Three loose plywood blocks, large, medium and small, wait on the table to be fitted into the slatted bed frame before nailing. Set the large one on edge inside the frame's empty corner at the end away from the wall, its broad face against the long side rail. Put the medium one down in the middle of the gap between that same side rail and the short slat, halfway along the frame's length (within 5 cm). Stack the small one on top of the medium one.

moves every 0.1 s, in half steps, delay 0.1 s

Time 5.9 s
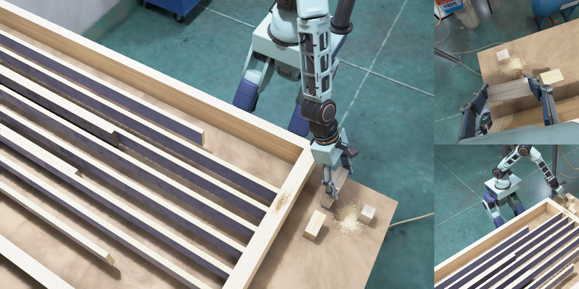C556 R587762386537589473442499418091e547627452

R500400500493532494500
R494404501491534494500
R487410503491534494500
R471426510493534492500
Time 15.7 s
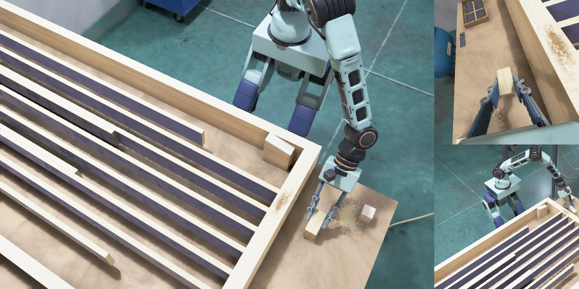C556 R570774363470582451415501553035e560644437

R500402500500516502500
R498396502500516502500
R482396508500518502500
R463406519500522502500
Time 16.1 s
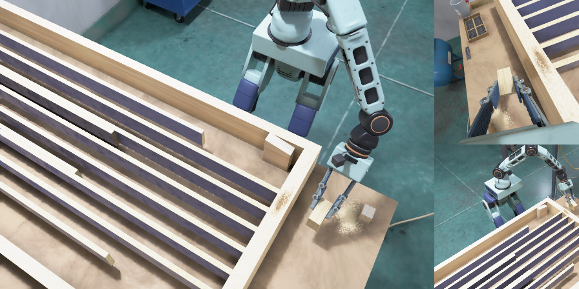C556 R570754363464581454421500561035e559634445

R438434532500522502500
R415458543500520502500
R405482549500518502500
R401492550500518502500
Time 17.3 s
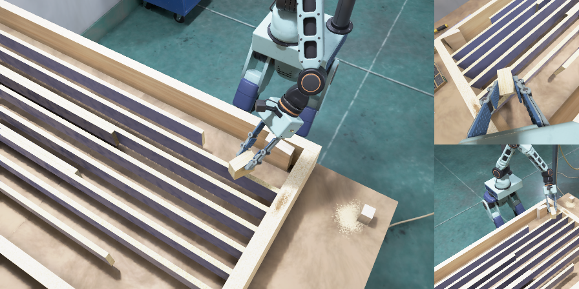C556 R515737393446579471452500588035e546615469

R406498557500518502500
R405498561502518502500
R409498562500518502500
R411498563500518502500
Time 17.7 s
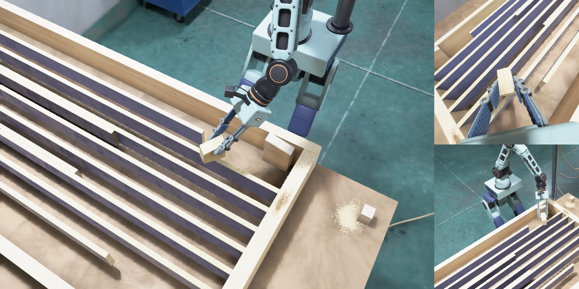C556 R494737406442579478464500593035e542613475

R412498565500518502500
R411500569500520502500
R415500570500520500500e471500518
R415498572500522498500
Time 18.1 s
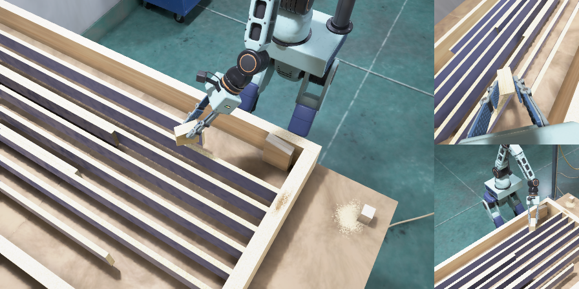C556 R475737420439578485477500597035e538612479

R417500572500524498500
R419500572500524500500
R420502575500524500500
R420500579500522498500
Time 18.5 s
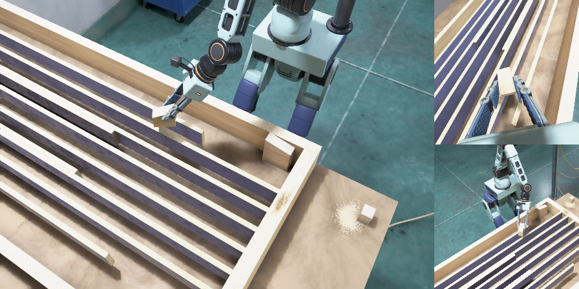C556 R457737436439579496494500600035e531612482

R424500578500522498500
R425500582500524500500
R427502580500524500500
R429502581500522500500
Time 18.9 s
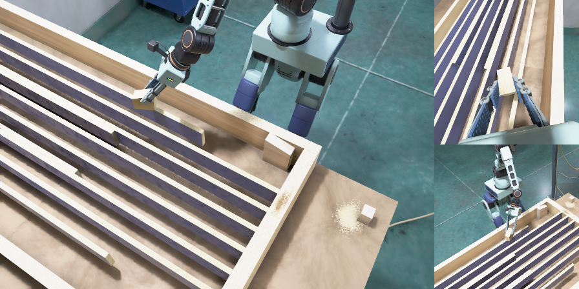C556 R440738453440580506511500599035e525614484

R426502584500522498500
R429502581498522498500
R427500582500524500500
R429500581500522500500
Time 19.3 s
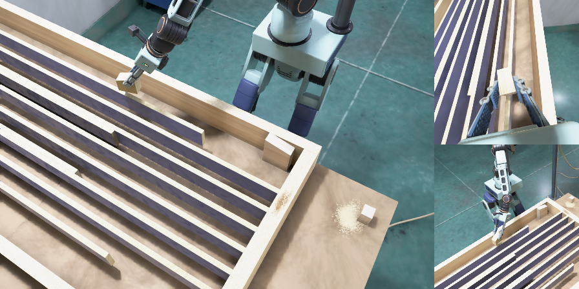C556 R425738472444581516528501596035e516617488

R429502581500522500500
R429506583500522500500
R433522575500520498500
R436540568500518498500
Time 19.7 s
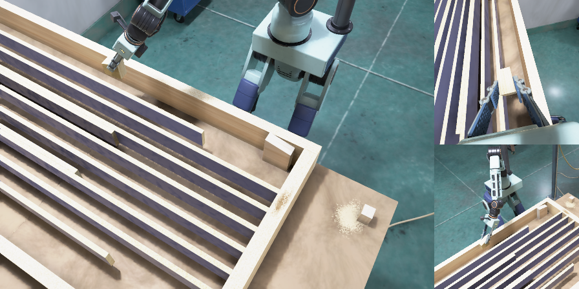C556 R409739490448582525544500590035e506622492

R451556547500512500500
R467562528
R483550513
R491534504
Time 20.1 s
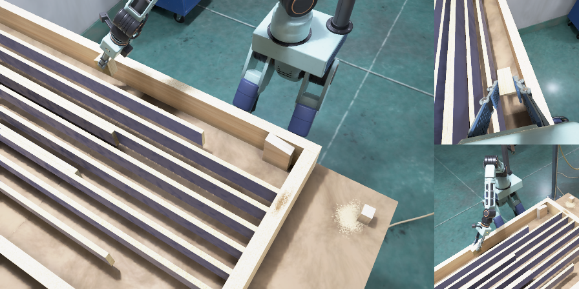C556 R398750501452582530553499585035e494632494

R496518501
hold
hold
hold
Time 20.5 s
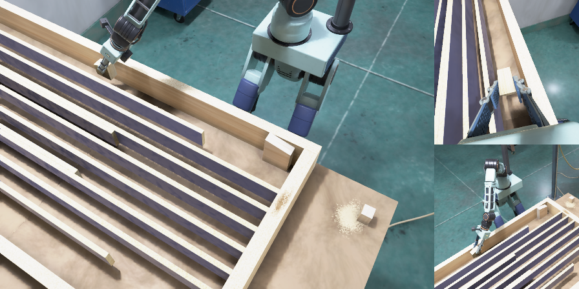C556 R397755502451582530552500585035e491635492

R500500500
R500502500
R500514500
R500526500
R500546500502498502500
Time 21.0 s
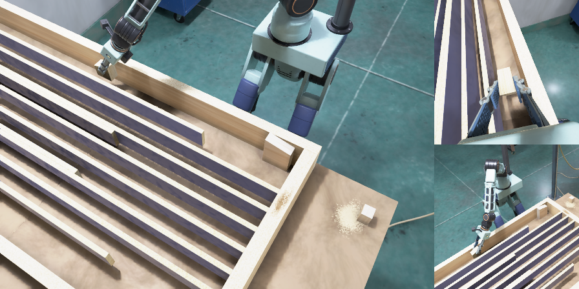C556 R397757502452582530552500585035e491636492

R500560500
R500566502
R500558500500500500500
R500544500
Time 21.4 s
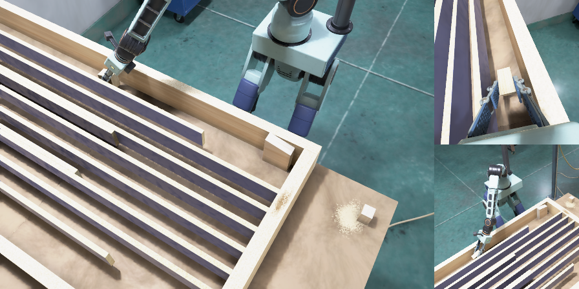C556 R397770502451582530552500586035e487643485

R500532500
R502522500
R502516498
R500510500
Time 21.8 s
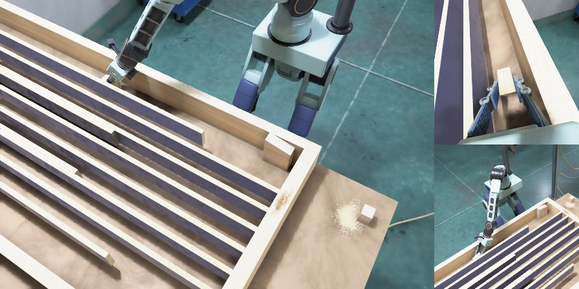C556 R397777502451582530552500586035e485649482

hold
hold
hold
R500500500500500500510
hold
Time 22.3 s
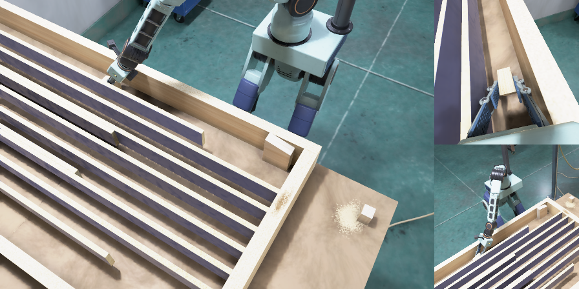C556 R397778502451582530552500586035e484650481

hold
hold
hold
hold
R500484500
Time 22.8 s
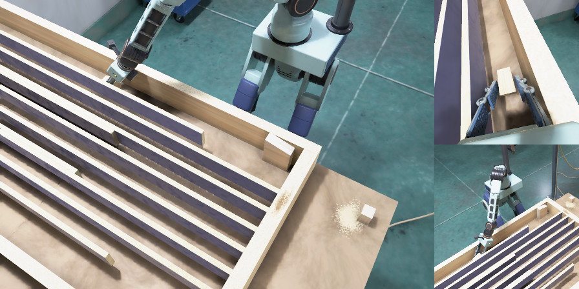C556 R397778502451582530552500586045e484650481

R500466500
R502442500
R502426500
R500406498
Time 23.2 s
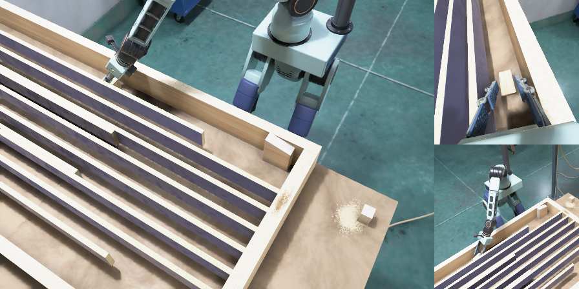C556 R397771502451582530552500586045e486645484

R505400495
R526414475500494500500
R546434451500490500500
R564464432500486500500
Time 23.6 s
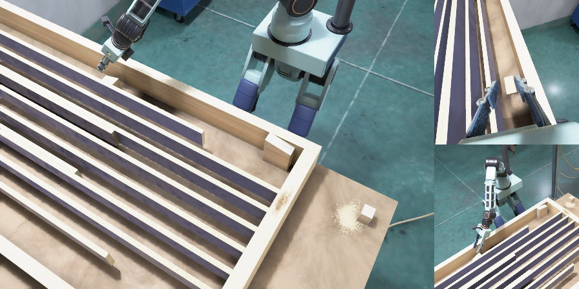C556 R398753501450581530551500586045e495631492

R570488423500484502500
R572498422500484502500
R575500418500484502500
R574498424500486502500
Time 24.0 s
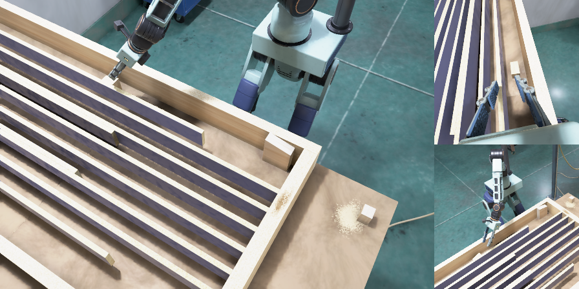C556 R414746483445581522539501592045e507623486

R572500422500484502500
R572500422500484500500
R572500422500484500500
R574498422500484502500
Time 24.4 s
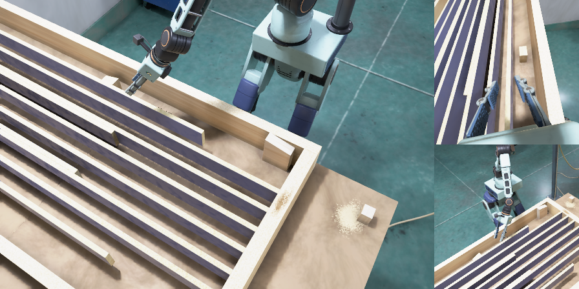C556 R430745466442580515528502596045e517619479

R574498422500484502500
R574498422500484502500
R575500426500484502500
R580500425500482502500
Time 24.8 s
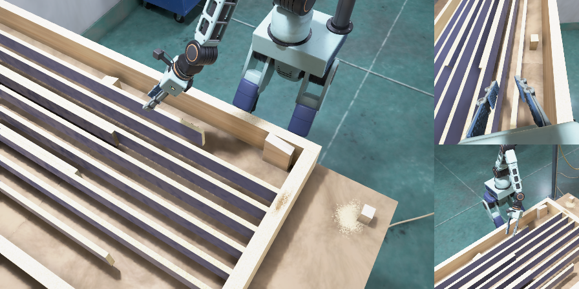C556 R446745449439579508516503599045e526617475

R582500426498482502500
R583500430500482500500
R586500435500484500500
R587500437500484502500
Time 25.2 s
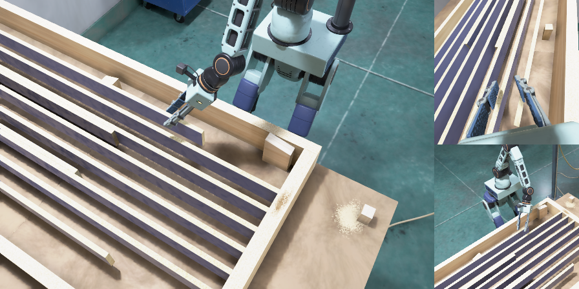C556 R463745433437578499503503600045e534616472

R591500440500482502500
R594500443500480502500e526498491
R593500447498482502500
R593500450498482502500
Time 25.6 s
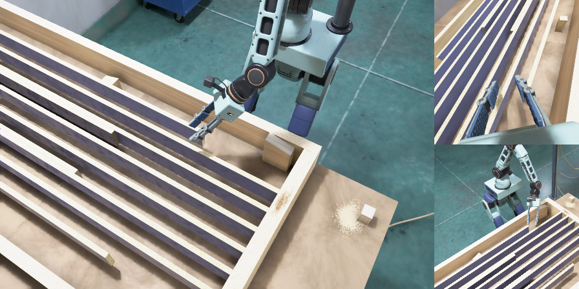C556 R480744421436577492491503600045e540616469

R596502453500482502504
R601500458500482502500
R600500462500482502503
R601502467500482502500
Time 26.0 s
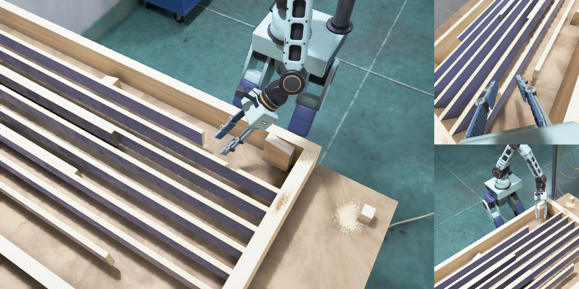C556 R501744410437575482478504597049e547616467

R601502469500484502500
R602502473500484502500
R606502474500482502505
R607502480500482502500
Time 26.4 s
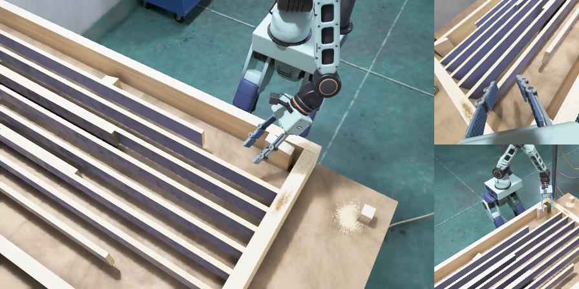C556 R526744402438574473464504593051e555617463

R608502484500482502500
R605502486500484502500
R607502488500484502504
R608502493500482502500
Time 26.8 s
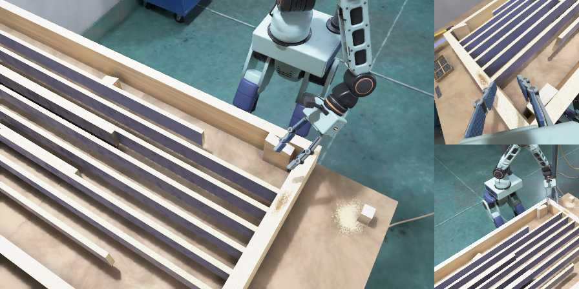C556 R547745398441573466453503588056e563620460

R606502494500482502500
R610502493500482500500
R606504494500484502504
R608502493498484502500
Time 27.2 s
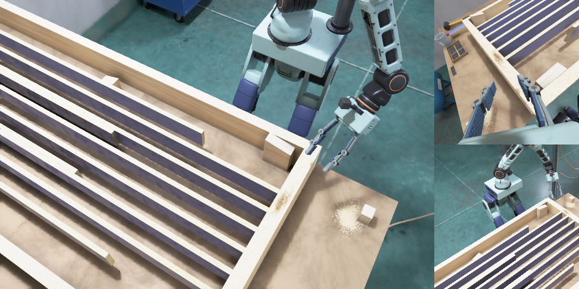C556 R570745396444572458442503582060e573623458

R608502493500484502500
R606502494500482502500
R608504493500482502505
R606510490498482502500
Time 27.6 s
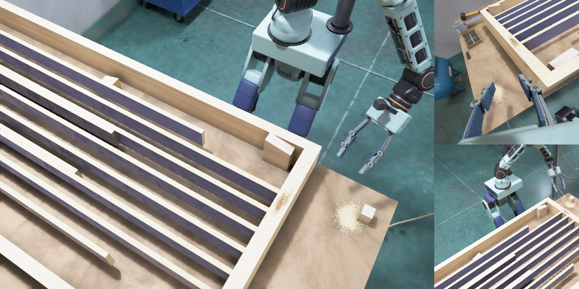C556 R594745395448571452433502574064e583628455

R601520487498480502500
R576546478500478502500
R546570469500478502500
R515580467498480502500
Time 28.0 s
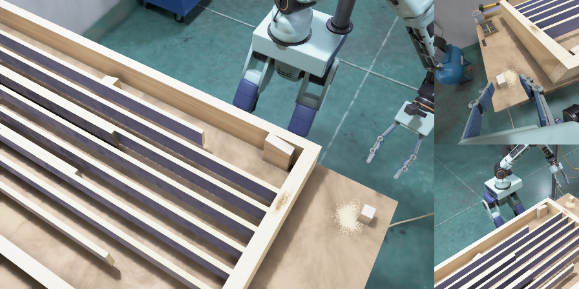C556 R618751391455569443422500562069e594637452

R496572472498484500500
R488552481500490500500
R490534488500494500500
R495516493
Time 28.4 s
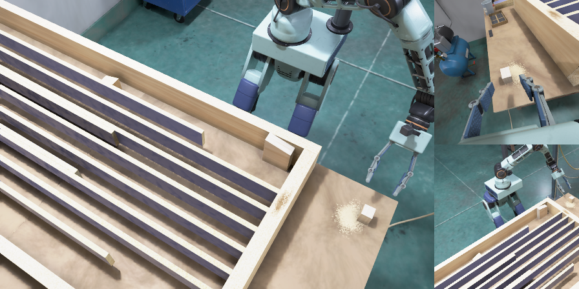C556 R619764386460568439416500554069e598647446

R497508497
hold
R500500500500498500500
hold
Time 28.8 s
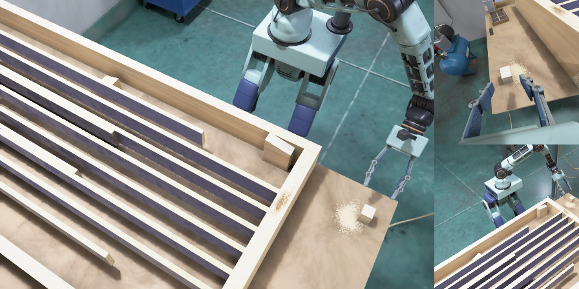C556 R618768384461568438415500553069e598649445

hold
R495508493
R491518484500500500493
R484530472
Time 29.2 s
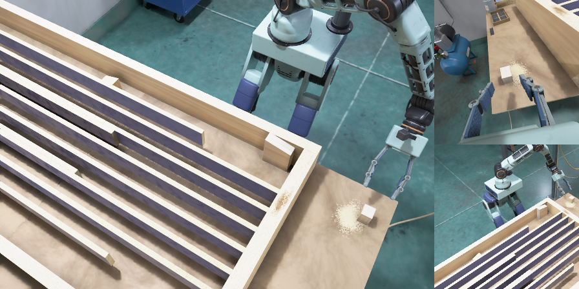C556 R618768384462568437414500552069e598649445

R479536465500498498489
R477540464
R479538465498498500500
R482534470498498500500
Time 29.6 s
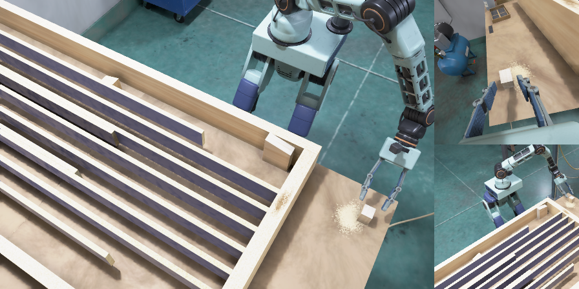C556 R614776377463569437414500551057e596654441

R487526477
R491518484
R492514488
R495508493
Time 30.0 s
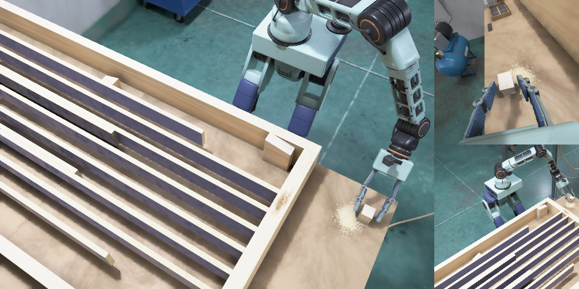C556 R611781372463568437414500551057e596660438

hold
R500500500
R500500500500500500463
hold
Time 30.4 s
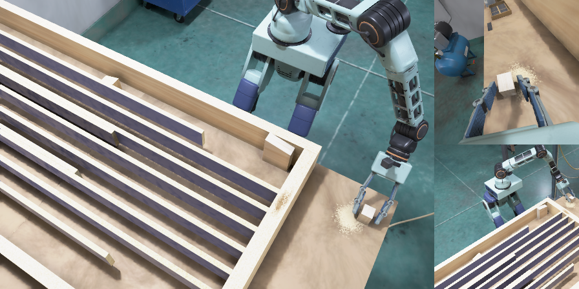C556 R610783371463568437414501551057e595661438

hold
hold
hold
hold
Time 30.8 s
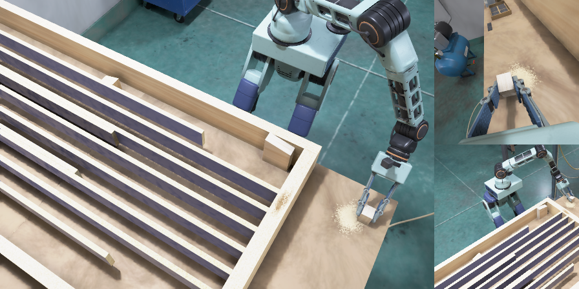C556 R610783371463568437414501551033e595661438

hold
hold
R500484500500502500500
R500466500500504500500
R500444500500508498500
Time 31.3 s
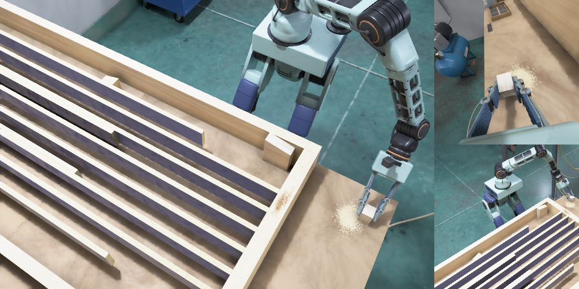C556 R610781371463568437414501551033e595660438

R500426500502512498500
R498408502503516497500
R493400503501518496500
R478400506501522496500
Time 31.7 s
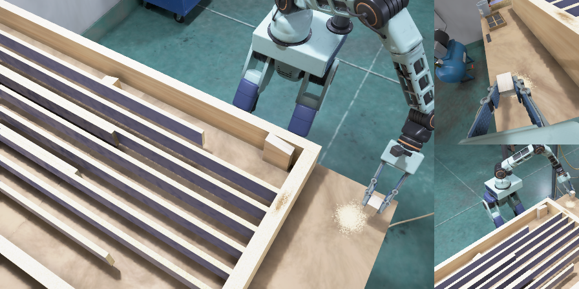C556 R610763371459570441419502559033e591650441

R459410512501524496500
R433428516501524496500
R413450522500522498500
R400474525502520498500
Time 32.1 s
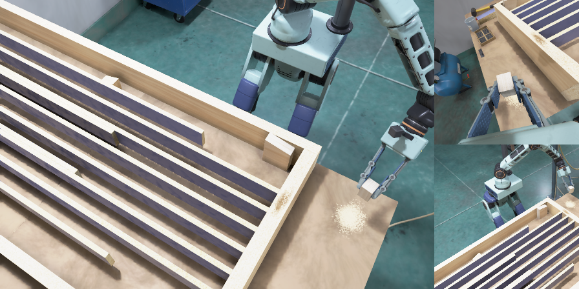C556 R601747373453571448429504570033e583636447

R398490527502520498500
R396496527501520496500
R396496527501518496500
R396496529502518498500
